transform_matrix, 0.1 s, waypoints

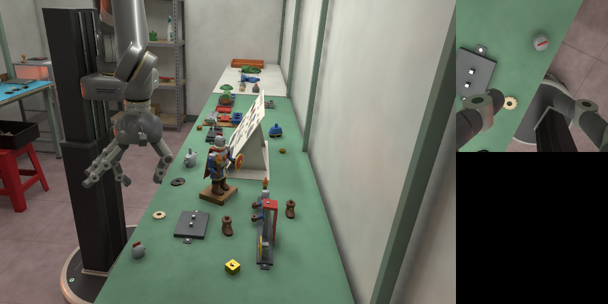R 325 -480 1016, -3 -2 -100, -91 -42 3, 53, tips 0 -43 176, 30 123 158, 0 34 178, -30 123 158. Camera 639 -1185 1425, -12 91 -41, 99 14 3
matrix: 0.417 -0.909 -0.031 0.325 -0.909 -0.416 -0.015 -0.480 0.001 0.034 -0.999 1.016; gripper: 0.053; thumb: 0.000 -0.043 0.176; index: 0.030 0.123 0.158; middle: 0.000 0.034 0.178; ring: -0.030 0.123 0.158

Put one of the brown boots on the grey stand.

matrix: 0.630 -0.776 -0.025 0.359 -0.776 -0.630 -0.022 -0.464 0.001 0.034 -0.999 1.011; gripper: 0.044; thumb: 0.000 -0.035 0.175; index: 0.030 0.124 0.158; middle: 0.000 0.029 0.177; ring: -0.030 0.124 0.158
